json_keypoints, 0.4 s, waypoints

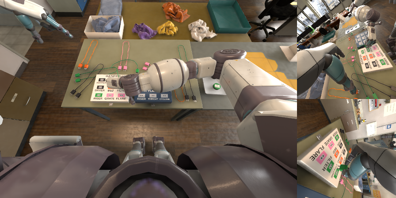R 444 194 122, 64 1 -77, 4 100 4, 9, tips 21 37 153, 24 77 154, 9 56 79. L 560 468 348, 0 0 -100, -26 97 0, 85, tips 22 14 152, 22 -129 153, 8 -54 93. Base. Head 0 69. Camera 94 0 695, 36 0 -93, 0 -100 0
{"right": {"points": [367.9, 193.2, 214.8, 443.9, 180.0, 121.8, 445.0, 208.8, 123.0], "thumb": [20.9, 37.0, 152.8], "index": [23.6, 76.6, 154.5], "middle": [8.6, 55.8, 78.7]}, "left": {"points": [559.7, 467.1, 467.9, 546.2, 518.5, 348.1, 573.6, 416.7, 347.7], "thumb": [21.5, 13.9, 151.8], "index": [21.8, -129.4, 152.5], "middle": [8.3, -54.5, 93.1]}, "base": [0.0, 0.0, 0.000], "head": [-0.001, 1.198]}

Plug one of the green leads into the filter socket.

{"right": {"points": [336.2, 196.4, 181.5, 429.0, 186.6, 105.4, 429.7, 206.6, 106.4], "thumb": [23.4, 52.0, 148.8], "index": [25.6, 62.7, 150.4], "middle": [8.6, 56.0, 78.8]}, "left": {"points": [559.7, 467.2, 467.9, 546.3, 518.5, 348.1, 573.7, 416.8, 347.7], "thumb": [21.5, 13.6, 151.9], "index": [22.6, -129.5, 152.5], "middle": [8.4, -53.9, 93.5]}, "base": [-0.1, 0.0, 0.000]}
